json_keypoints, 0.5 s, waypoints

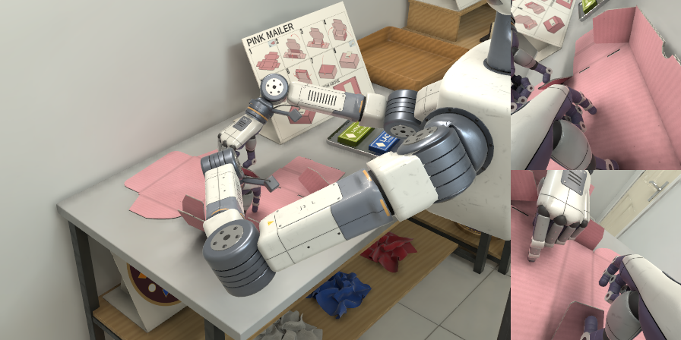R 632 0 47, 4 18 -98, 23 96 18, 29, tips 15 16 107, 16 77 108, 6 44 75, -10 40 66, -21 39 59. L 521 99 17, 1 -1 -100, -26 97 -1, 50, tips 16 -1 124, 16 -88 126, 6 -44 72, -10 -40 64, -21 -39 58. Base. Camera -240 1121 967, 49 -68 -54, -81 -59 0
{"right": {"points": [626.9, -20.6, 164.6, 626.5, -23.0, 42.2, 637.6, 23.9, 51.0], "thumb": [15.4, 16.2, 106.9], "index": [16.0, 76.9, 107.5], "middle": [6.1, 43.6, 74.5], "ring": [-9.8, 40.4, 65.7], "little": [-21.3, 39.0, 59.5]}, "left": {"points": [520.2, 100.4, 136.6, 512.0, 133.0, 16.2, 530.2, 65.5, 17.0], "thumb": [15.6, -0.7, 124.2], "index": [15.5, -87.6, 125.5], "middle": [6.3, -43.5, 72.5], "ring": [-9.5, -40.0, 64.5], "little": [-21.3, -39.4, 58.3]}, "base": [0.0, 0.0, 0.000]}

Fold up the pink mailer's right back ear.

{"right": {"points": [625.7, -2.9, 122.3, 629.0, 9.9, 0.5, 639.8, 55.3, 15.5], "thumb": [16.3, 16.7, 106.6], "index": [16.6, 77.3, 107.8], "middle": [6.1, 43.6, 73.8], "ring": [-9.8, 40.4, 65.8], "little": [-21.0, 39.0, 59.5]}, "left": {"points": [520.1, 102.6, 118.2, 511.0, 134.5, -1.9, 528.5, 69.7, -1.7], "thumb": [15.3, -4.4, 124.0], "index": [15.2, -88.5, 125.0], "middle": [6.4, -43.6, 71.9], "ring": [-9.6, -40.0, 64.5], "little": [-20.7, -38.8, 57.7]}}
